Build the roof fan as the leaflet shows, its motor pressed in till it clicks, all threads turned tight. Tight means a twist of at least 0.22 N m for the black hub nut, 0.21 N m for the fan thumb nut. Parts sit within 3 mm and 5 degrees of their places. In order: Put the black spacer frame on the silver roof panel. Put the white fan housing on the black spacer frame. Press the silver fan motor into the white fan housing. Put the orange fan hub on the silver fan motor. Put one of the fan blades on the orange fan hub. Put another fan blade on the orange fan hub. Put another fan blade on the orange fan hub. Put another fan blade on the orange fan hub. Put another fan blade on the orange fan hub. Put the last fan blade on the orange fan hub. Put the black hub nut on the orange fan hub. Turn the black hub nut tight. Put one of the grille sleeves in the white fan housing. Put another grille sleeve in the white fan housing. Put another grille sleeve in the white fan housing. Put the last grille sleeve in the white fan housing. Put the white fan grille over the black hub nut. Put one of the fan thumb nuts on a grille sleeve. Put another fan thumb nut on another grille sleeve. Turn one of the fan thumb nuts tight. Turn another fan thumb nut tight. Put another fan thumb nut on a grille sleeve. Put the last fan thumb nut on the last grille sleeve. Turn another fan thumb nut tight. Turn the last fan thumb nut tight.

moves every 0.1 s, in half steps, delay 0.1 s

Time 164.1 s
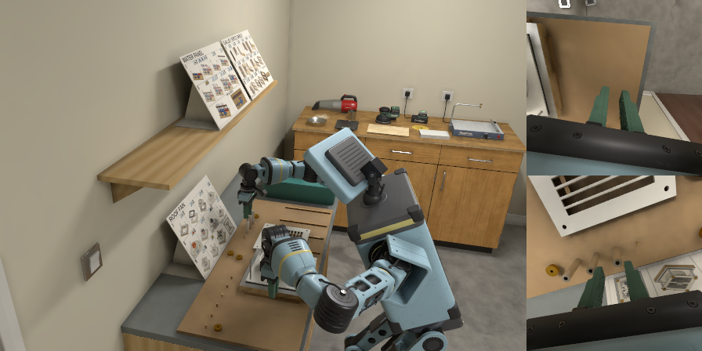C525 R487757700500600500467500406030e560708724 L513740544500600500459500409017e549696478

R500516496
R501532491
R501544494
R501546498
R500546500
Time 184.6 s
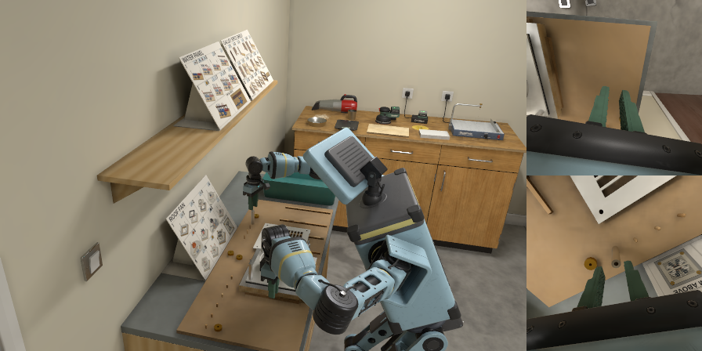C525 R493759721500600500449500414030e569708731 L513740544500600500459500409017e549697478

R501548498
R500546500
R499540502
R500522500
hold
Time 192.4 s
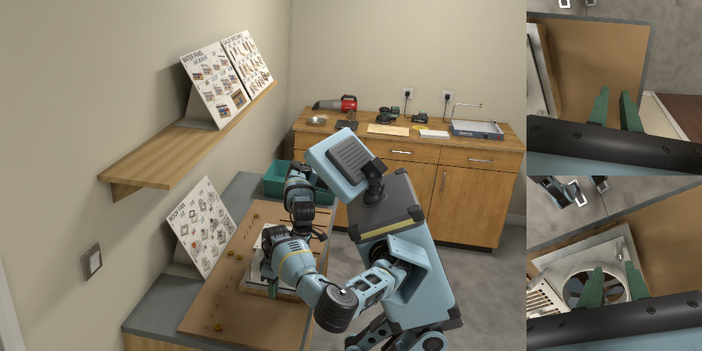C525 R538743596499600501468501405032e539690673 L513740544500600500459500409017e549696478

R484500626498436499500
R485504627501436498500e537526616
R487504625503436499500e548520614
R485504627502434501500
R484504629500434500500
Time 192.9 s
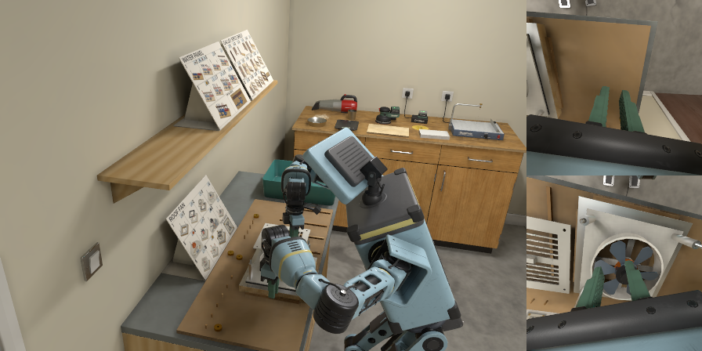C525 R534742629499600500525500403032e547696704 L513741544500600500459500409017e549697478

R485508627500436500500
R485514624502436501500
R484528622502434501500e576530575
R485542617502434501500e577532566
R488552608502438501500e571530553
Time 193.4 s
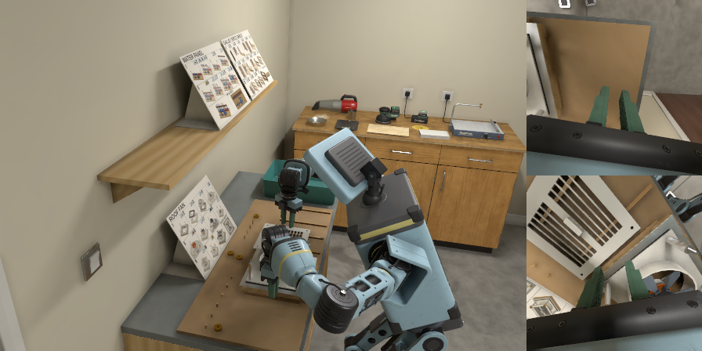C525 R530745662499600500576500435032e566705729 L513740544500600500459500409017e549696478

R488552596502444501500
R491542572502456501500
R494528548502470501500
R497514524
R499504509500496500500
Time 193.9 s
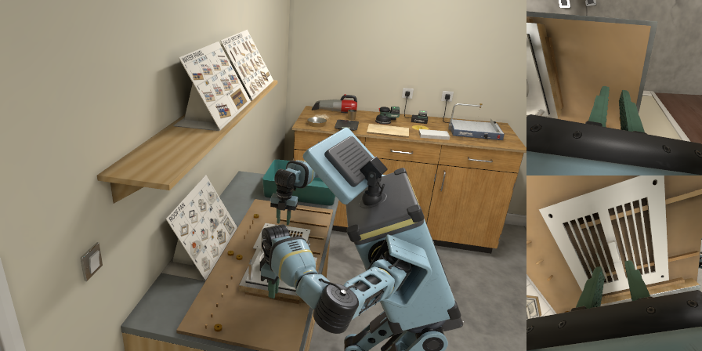C525 R527757685500600500597500474032e581711739 L513740545500600500459500409017e549696478

hold
hold
hold
hold
R500522496
R501546494
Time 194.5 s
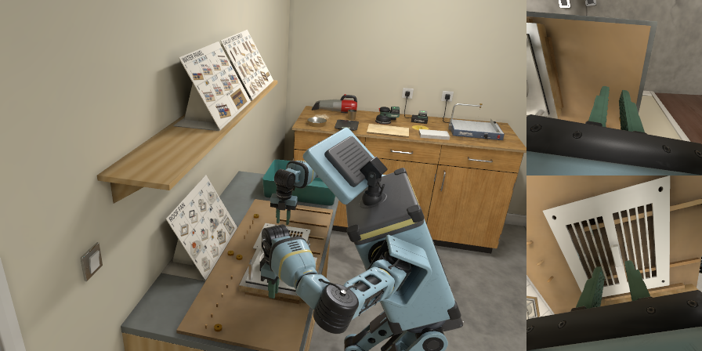C525 R527757686500600500597500476032e582712739 L513740544500600500459500409017e549696478

R501564494
R501566494
R502560497
R500546500502500501500
R499524502
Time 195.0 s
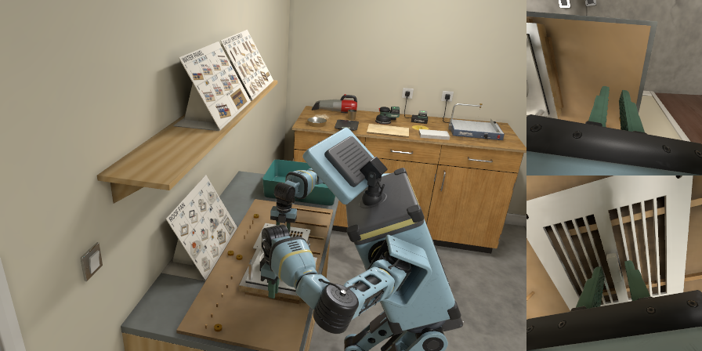C525 R527773684500600500597500476032e581718739 L513740544500600500459500409017e549696478

R500508500
hold
R500500500500500500468
hold
hold
hold
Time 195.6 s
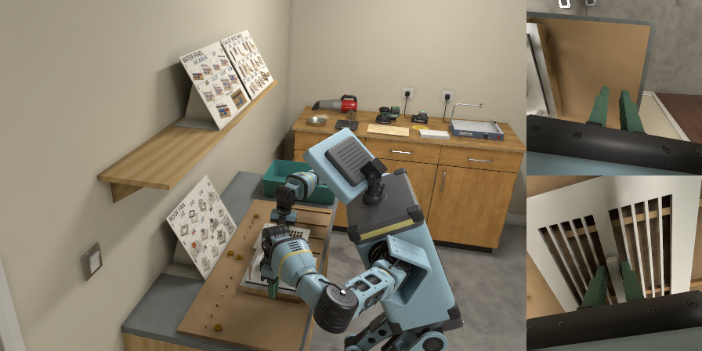C525 R527775684500600500597500476016e581719739 L513740544500600500459500409017e549696478

hold
hold
R500480500e498486499
R500456500e501474503
R500426500
R502404497
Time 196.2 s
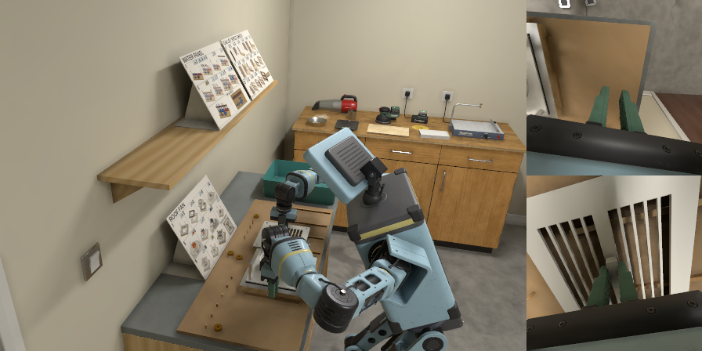C525 R527771684499600500597501476013e581716739 L513740545500600500459500409017e549696478

R500386493498500499500
R498386485
R496406453
R493434416e436460456
R489466392
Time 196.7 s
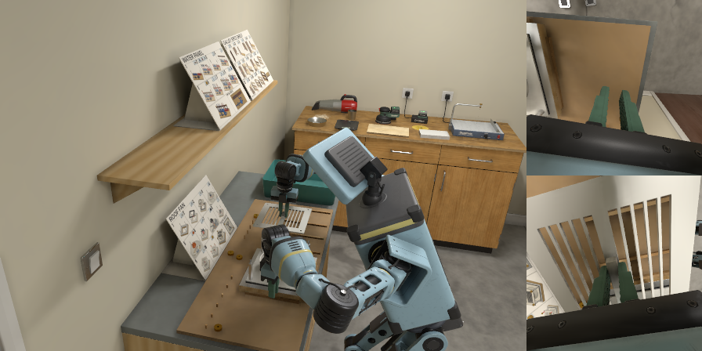C525 R527744680500600500597500476013e576707736 L513740545500600500459500409017e549696478

R489490383
R490504382
R489502381500500500500e425486419
R489502381e431484413
R489502381e437488408
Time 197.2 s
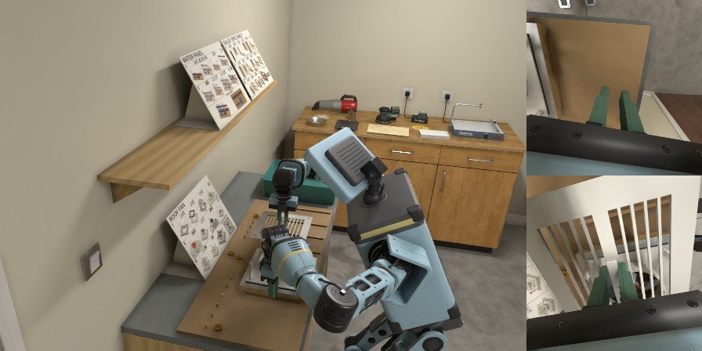C525 R524741649500600500597500476013e555702718 L513740545500600500459500409017e549696478

R489500388e448490412
R491502400e458492416
R494504426
R496508453
R497506477
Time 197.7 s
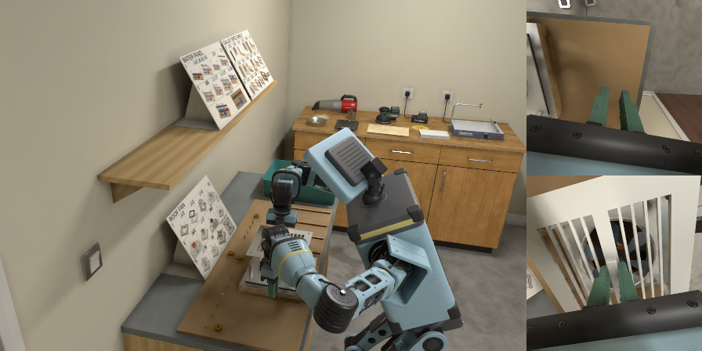C525 R522741622500600501597500476013e542699695 L513740544500600500459500409017e549696478

hold
hold
hold
hold
R502504501
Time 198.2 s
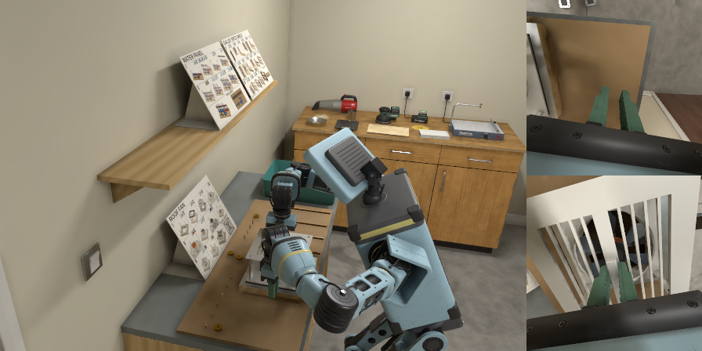C525 R521742619500600500597500476013e541700692 L513740544500600500459500409017e549696478

R501508503
R501510503
R501508503499500502500
R502508501
R502510501
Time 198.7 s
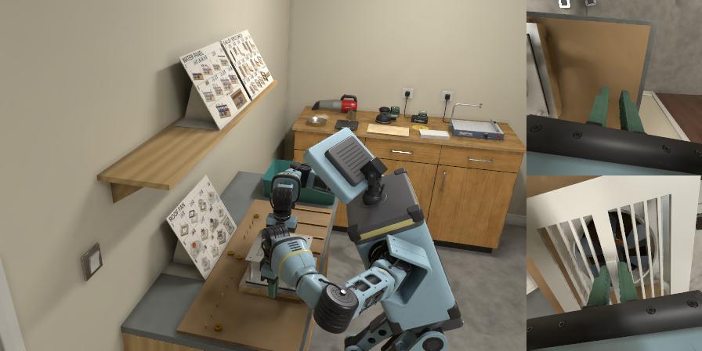C525 R522745619499600500597501476013e541701693 L513740544500600500459500409017e549696478

R500510500
R500510500
R500510500
R500510500
R500510500
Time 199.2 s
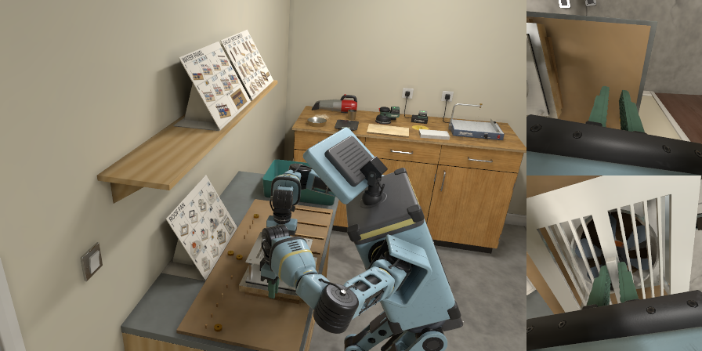C525 R522747619499600500597501476013e541703694 L513740544500600500459500409017e549696478

R500510500
R500510500
R500508500
R500506500
hold
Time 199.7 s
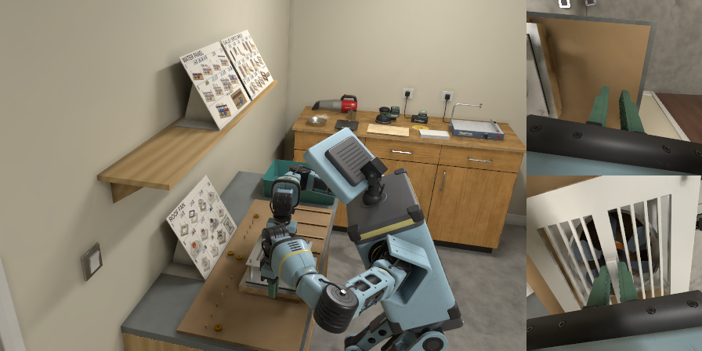C525 R522750619499600500597501476013e541704694 L513740544500600500459500409017e549696478

hold
R500500500500500500500
hold
hold
hold
R500500500500500500518
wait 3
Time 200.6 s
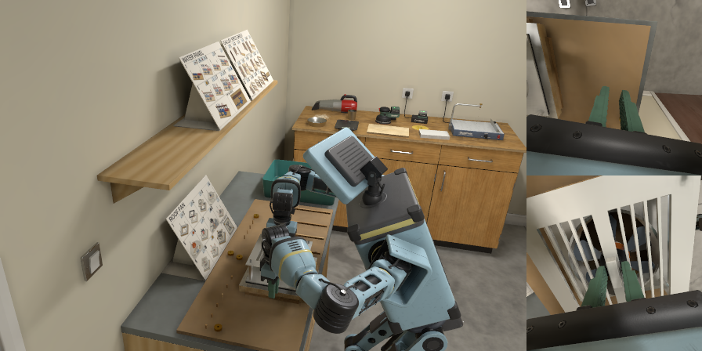C525 R522750619499600500597501476030e541704694 L513740544500600500459500409017e549696478

hold
hold
R500482500498500499500 L484508500500502500526
R496466502498504499511 L465516500
R474460519500524500500 L443528501500502500500
R446464538500548500500 L426536499500504500500
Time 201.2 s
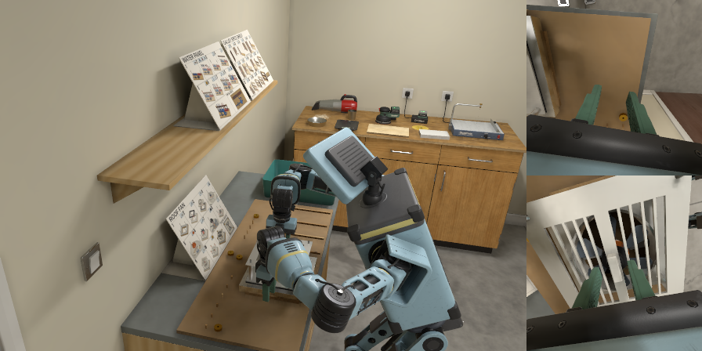C525 R521745620500600499596500473043e541703694 L508743544500600500458500409043e548697479

R425480553500566500500 L411542500500506500500
R412496563500578500500 L402544499500506500500e462512540
R407504567500584500500 L401546498500508500500e460508546
R407506567500584500500e502494504 L401546498499508502500
R411514565500584500500 L409542499499506502500
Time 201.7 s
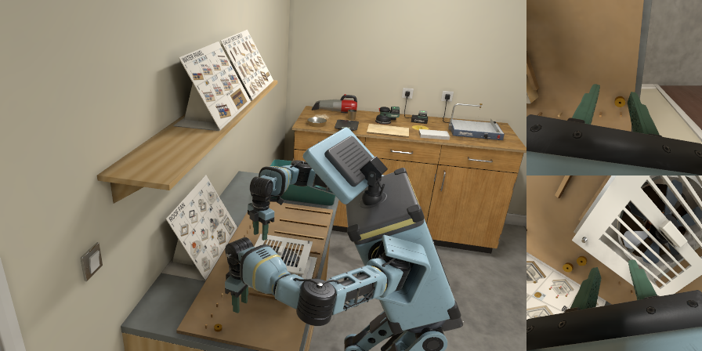C525 R499742635500600500558500419042e543700697 L483754544501600500452501412043e538700489

R415524563500584500500 L418536499499504502500
R422546558500584500500 L439528500499504502500
R428560552500584500500 L458518500
R435566545500580500500e489528477 L478508501
R443564540502570501500e489524472
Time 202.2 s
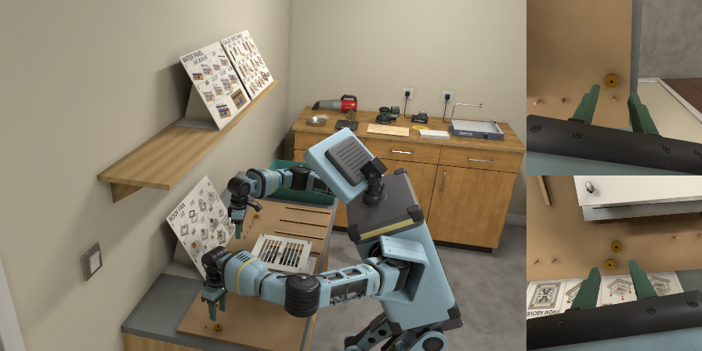C525 R478753650501600500483500401042e541704694 L466762544500600500450500414043e529705501

R459552529501552503500 L500500500
R472536518501536503500
R486520508500518500500
R496506502500506500500
R500500500
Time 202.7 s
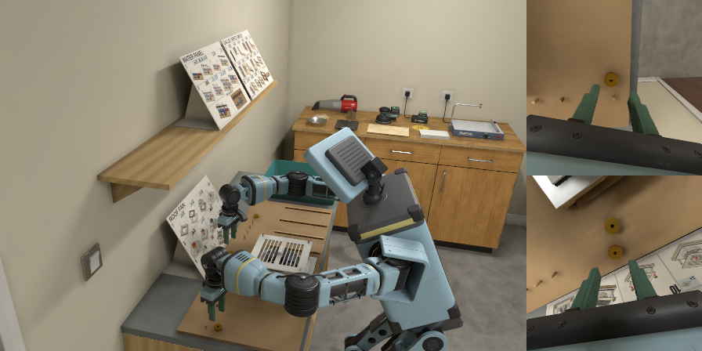C525 R470763656501600500449500414042e539709689 L466762544500600500450500414043e529705502

hold
R500502500e499508506 L500502500e501510498
R502518497 L501520503
R503538495 L504540505
R501548494 L502548508
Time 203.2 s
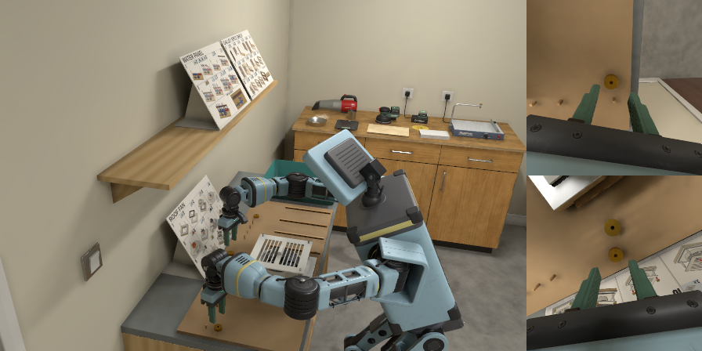C525 R470765656500600500449500414042e539712690 L466765545500600500450500414043e529707501

R506562494 L503562507
R505556496 L501556505
R500542500 L502542501
R500522500 L500522500
hold
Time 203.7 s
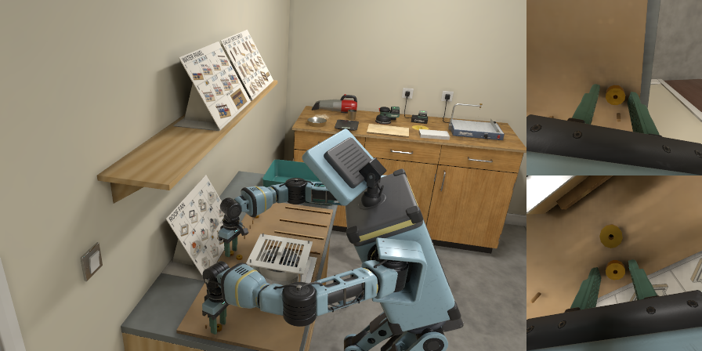C525 R471778655500600500449500414042e539718690 L466778546500600500450500414043e528713502

L500500500
R500500500500500500460 L500500500500502500460
R500500500500500500460 L500500500500502500460
R500500500500500500466 L500500500500500500460
hold
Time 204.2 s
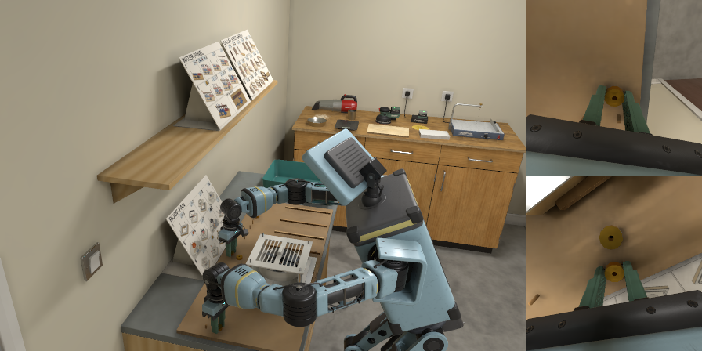C525 R471779655500600500449500414027e539719690 L466778546500600500449500414026e528714502

hold
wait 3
R500478500500498500500 L500480500
R503456499500490500500 L505458503500496500500e502472497
R508442498502462501500 L527442517502480501500
R514444497502434501500e505466515 L555438533502462501500
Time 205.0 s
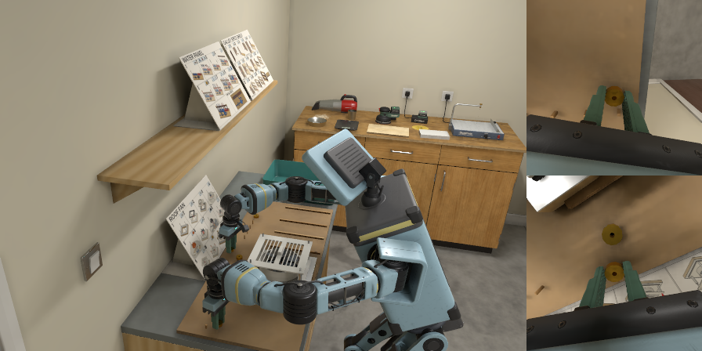C525 R471773655500600500455500411027e539717691 L467772546500600500452500412025e529711502

R518450494500416500500e505470515 L577440547500448500500
R519462495500410500500e505480515 L587446553500440500500
R518466497500410500500e505484515 L591448558502436501500
R518466497500410500500e504484512 L594448557503434499500
R518466497502408501500e504484512 L594448557501434498500
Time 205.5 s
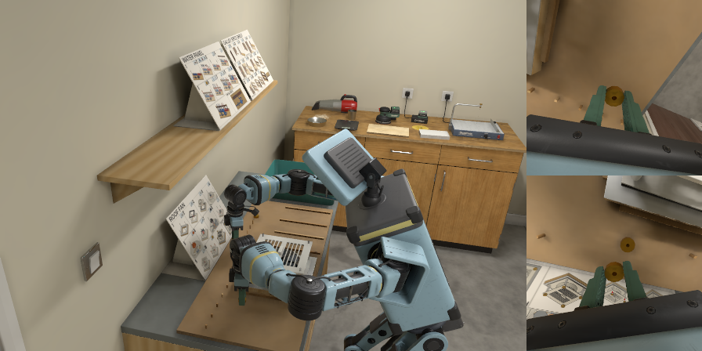C525 R476761654500600500532500405027e541710695 L489757559499600500502500400025e532703496

R518466494502408501500e505482510 L593448559501434498500
R519470495501408498500e505486508 L594452560503436499500
R518464497500408500500e507484511 L596448561503436499500
R521466496502408501500e505484510 L598454562503434499500
R521470496502408501500e505490510 L598464562501434498500
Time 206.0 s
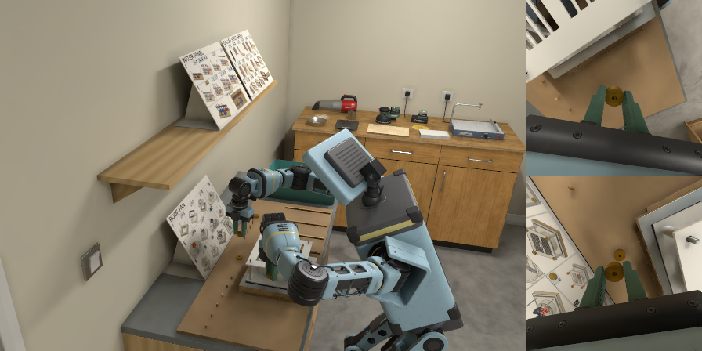C525 R481752653500600500593500462027e542706698 L515744575500600500558500419025e533693499

R520470494500408500500e509490512 L594470560501438498500
R522474495500408500500e507490511 L587476553503444499500e498452546
R525476494500408500500e508490514 L568484542503458499500e500458538
R527476493500408500500e507490511 L546490528501472498500
R530482493500408500500e508494514 L524496515501486498500
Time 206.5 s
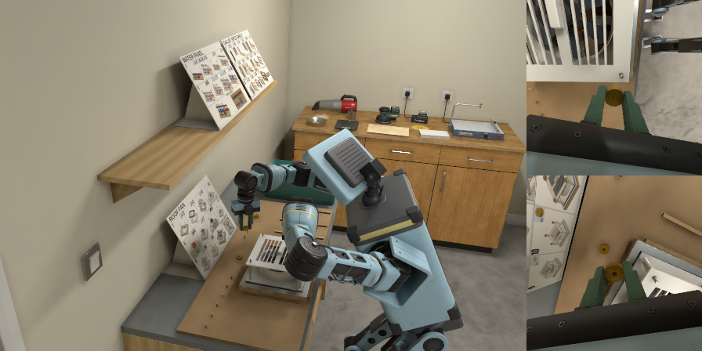C525 R487745652500600500589500546027e544703701 L537738587500600500590500456025e532681510

R530482493499408502500e510494518
R532486494500408500500
R533486492502408501500
R535490493502408501500
R536490491500408500500e509498515
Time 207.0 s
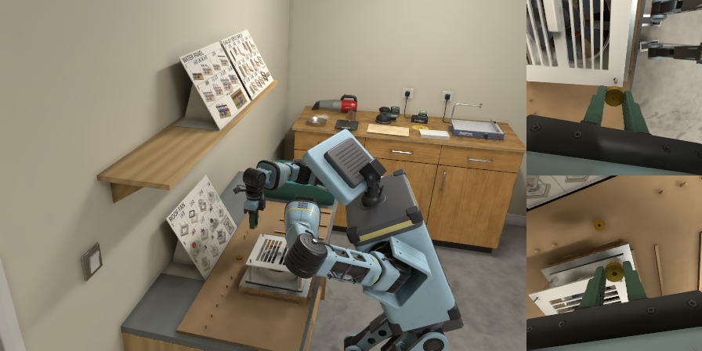C525 R496740650500600500523500597027e546702705 L538737588500600501591500459025e532680512

R535492493500412500500e507496511
R532492494500420500500e507500511
R525494494500440500500e503504507
R516496496500458500500e505500508
R508498498500478500500e502500504
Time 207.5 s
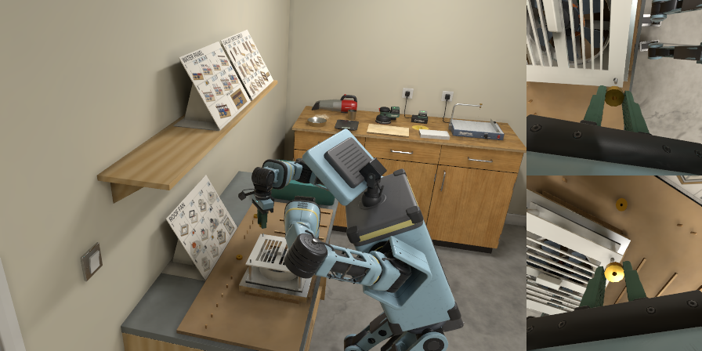C525 R504738648500600500455500589027e548702708 L538737588500600500591500459025e532680512

R503498499
hold
hold
R499516497 L503518502
R500532496 L505534503
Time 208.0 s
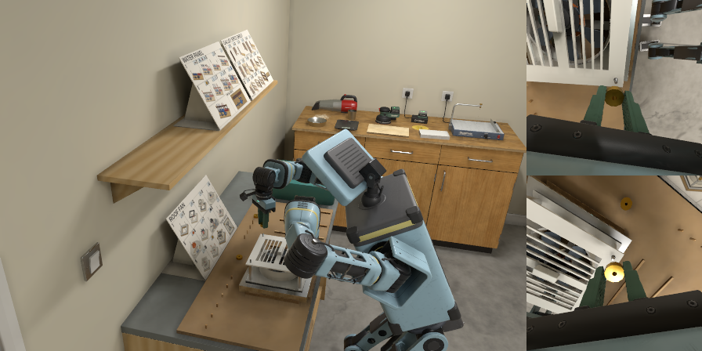C525 R504738648500600500450500587027e548702708 L538738589500600501591500459025e532680512

R501538498 L502538504
R500530500 L501530503
R500516500 L502516501
R501504498
hold
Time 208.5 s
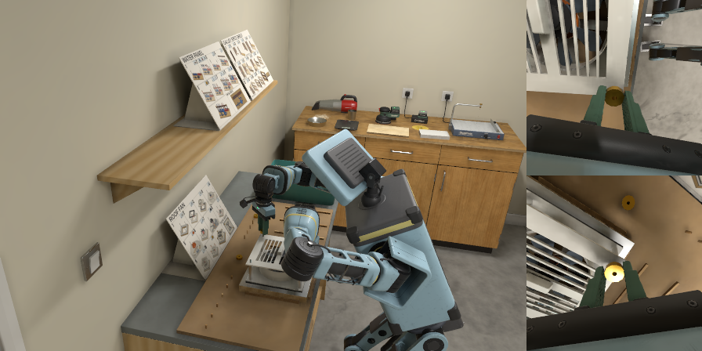C525 R504746648500600500450500587027e548706709 L539745589500600500591500459025e530683513

hold
L500502500
R500504500 L500504500
R500508500 L501508498
R500510500 L500510500
R500510500 L500510500
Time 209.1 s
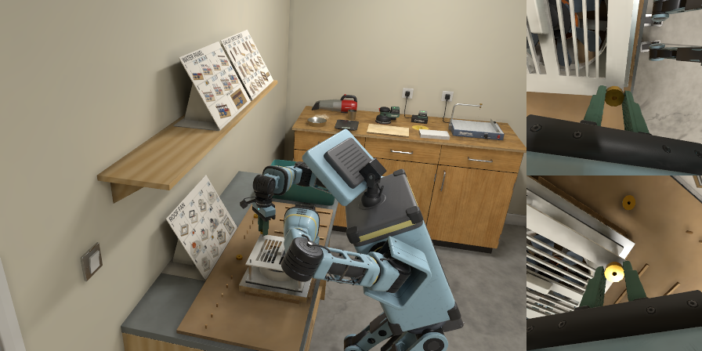C525 R504746647500600500450500587027e548707709 L539746589500600500591500459025e530684513

R499510502 L500510500
R499510502 L500510500
R500510500 L500510500
R501512503 L502508501
R499500502 L499500502
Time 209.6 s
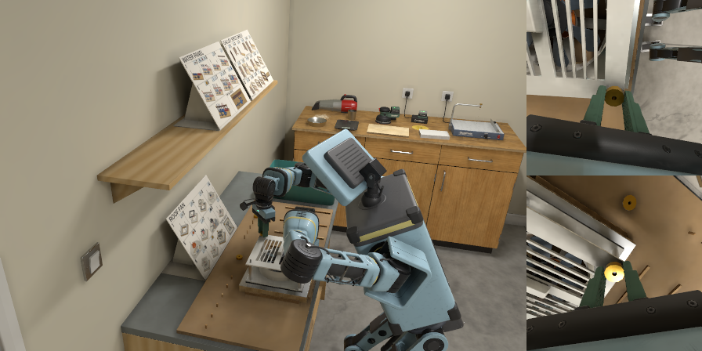C525 R504748647500600500450500587027e548708709 L539748589500600500591500459026e529685513

hold
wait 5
R501500503 L501504503
L501508503499500502500
L501510503
R499500502 L499500502500500500500
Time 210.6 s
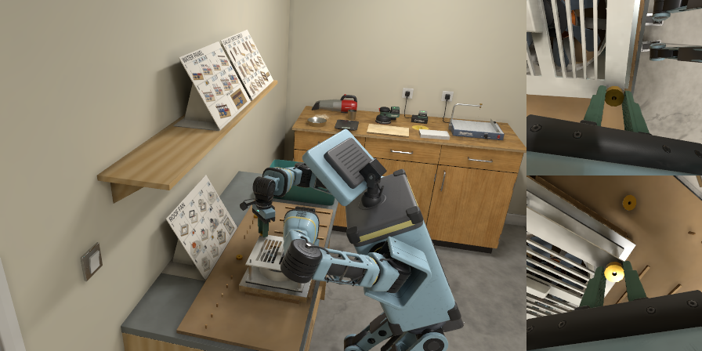C525 R504748647500600500450500587027e548708709 L539748589500600500591500459025e529685514

hold
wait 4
R499500502500524500500 L502500501500524500500
R499500502500552500500 L502500501500550500500
R499500502500578500500 L501500503498576499500
R499500502498596499500e500496500 L501500503498594499500
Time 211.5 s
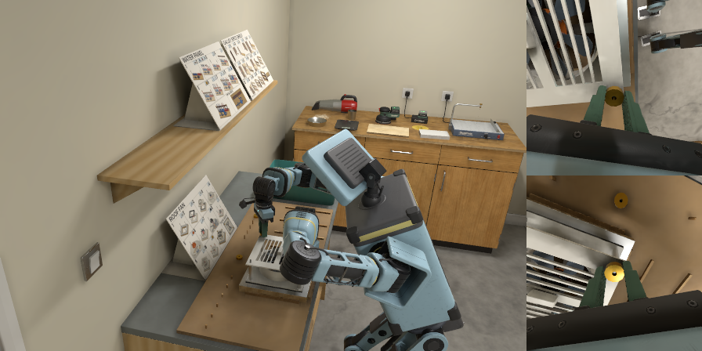C525 R504748647499600500474500596027e548708709 L539748589500600500579500438025e528686513

R500500500498602499500 L501500503500602500500
R500500500498604499500 L501500503498604499500e493518503
R500500500498606499500 L501500503498606499500
R500500500498606499500e502492501 L501500503500606500500
R498500499498606499500 L501500503500606500500
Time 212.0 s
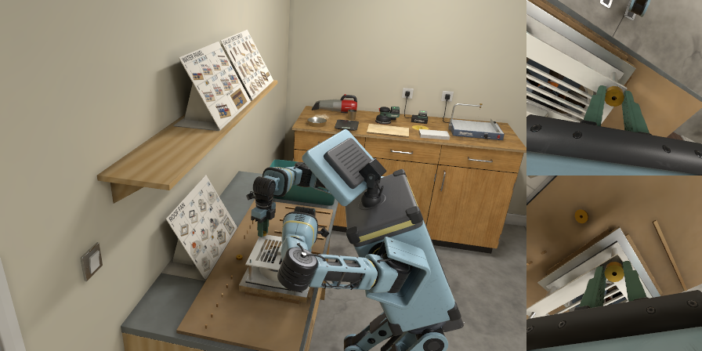C525 R504748648499600500564500577027e548707709 L539748589500600500496500400025e527692513

R499500497498606499500 L501500503497606501500
R499500497498604499500e500496500 L501500503497606501500
R498500499498604499500 L501500503498604499500
R497500498498606499500 L502500504500604500500e496512502
R497500498498606499500 L502500504500606500500
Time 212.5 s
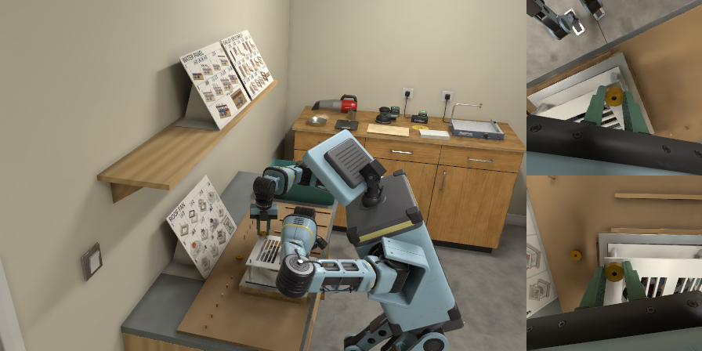C525 R505748648500600501600500490027e549706710 L539748589500600500415500447025e525698514

R497500498498606499500e503488502 L502500504498606499500
R497500498497606501500 L502500504500606500500
R496500500500606500500 L502500504500606500500
R496500500498604499500 L502500504500606500500
R499500502498604499500e502492501 L502500504500606500500
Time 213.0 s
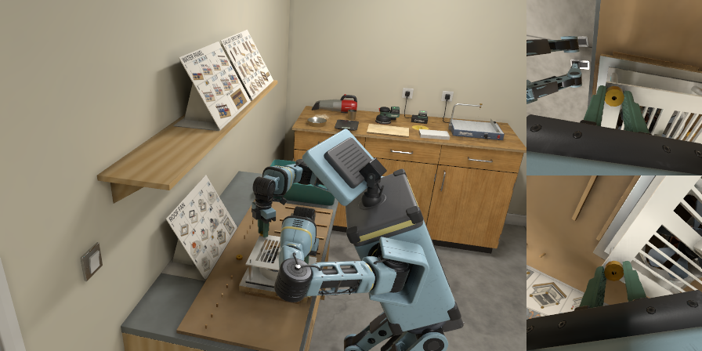C525 R504748647500600500547500412025e549704710 L539748589500600500408500540025e524702514

R499500502498606499500 L502500504500606500500
R499500502498606499500 L502500504500604500500
R499500502498606499500 L502500504500606500500e498512508
R499500502498606499500e502492501 L502500504500606500500
R499500502498606499500 L502500504499606502500
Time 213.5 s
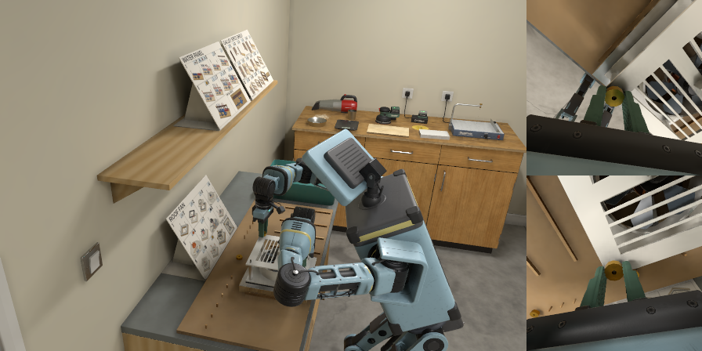C525 R504748647500600500453500412025e549703710 L539748589500600500482500598025e523707515

R499500502498606499500 L503500502499604502500e499506506
R497500501498604499500 L503500502498604499500e502484501
R497500501498604499500 L503500502498606499500
R497500501499602502500e503490502 L503502502498606499500
R497500501500588500500 L503502502498606499500
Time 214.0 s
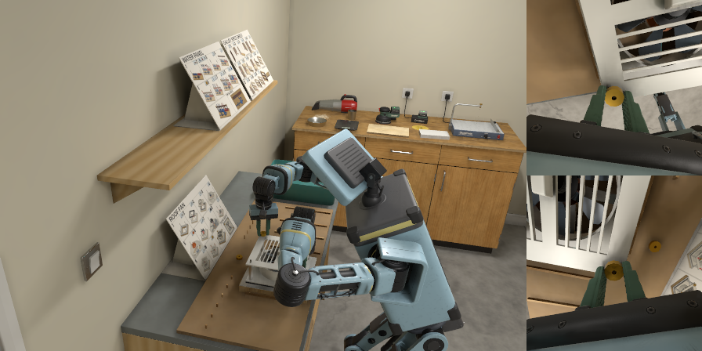C525 R505748647500600500401500489025e549701710 L539748589500600500570500571025e523707515

R497500501500566500500 L503502502500604500500
R497500501499536502500 L503502502500586500500e499510506
L503500502499564502500
L503500502500538500500
hold
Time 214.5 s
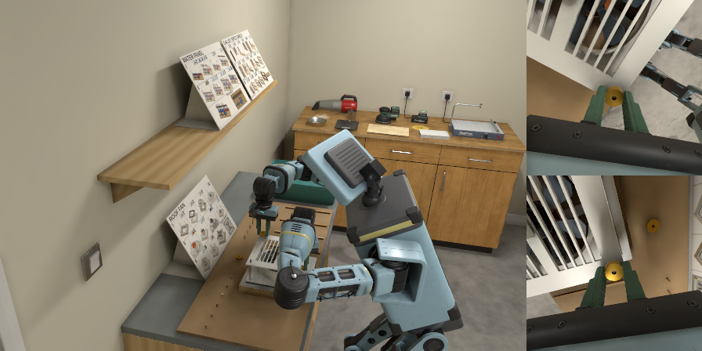C525 R505749647500600500404500529025e550700710 L539748589500600500600500503025e523711516

hold
hold
R500500500500500500500 L500500500500500500500
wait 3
R497500501500474500510 L502500501500476500510
R497500501499444502500 L502502501500446500500
R498500499499418502500 L502502501500420500500
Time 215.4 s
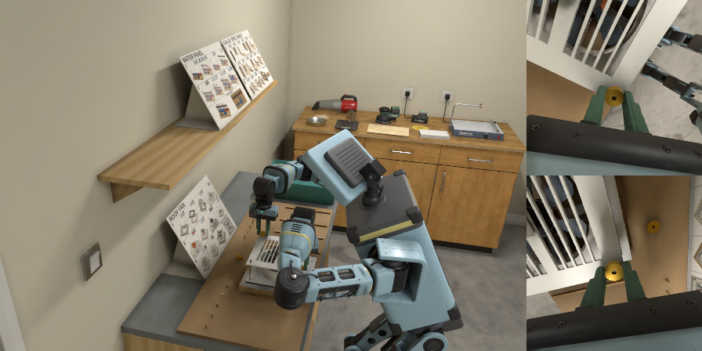C525 R504748647500600500403500523032e550700710 L539748589500600500600500507032e523711516

R500500500502400501500e500504500 L500500500500402500500e502480497
R500500500502392501500 L500498500500394500500
R500500500502390501500 L500498500500390500500
R500502500502388501500e498504499 L500500500500390500500
R500500500499388502500 L499498502502390501500e503478495
